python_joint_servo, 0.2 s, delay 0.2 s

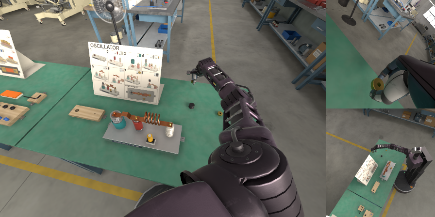R joints 41 56 -27 55 47 -55 20, 546 -545 887, 0 0 -100, 85 -52 0, 13, tips 13 21 104, 13 58 105, 5 37 57, -8 34 51, -18 33 46. Torso joints 691. Base. Head -32 52. Camera 115 -44 1405, 52 -32 -79, -53 -85 0
arm.servo_j([0.718, 0.975, -0.478, 0.963, 0.815, -0.958, 0.349])
arm.gripper.move(0.013)
arm.move_thumb(0.013, 0.021, 0.104)
arm.move_index(0.013, 0.058, 0.105)
arm.move_middle(0.005, 0.037, 0.057)
arm.move_ring(-0.008, 0.034, 0.051)
arm.move_little(-0.018, 0.033, 0.046)
torso.move(0.691)
base.move(0.000, 0.000, 0.000)
head.move(-0.560, 0.907)

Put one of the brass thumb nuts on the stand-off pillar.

arm.servo_j([0.695, 1.019, -0.473, 1.269, 0.882, -1.091, 0.333])
arm.gripper.move(0.000)
arm.move_thumb(0.013, 0.030, 0.103)
arm.move_index(0.014, 0.049, 0.103)
arm.move_middle(0.005, 0.037, 0.054)
arm.move_ring(-0.008, 0.035, 0.048)
arm.move_little(-0.018, 0.035, 0.044)
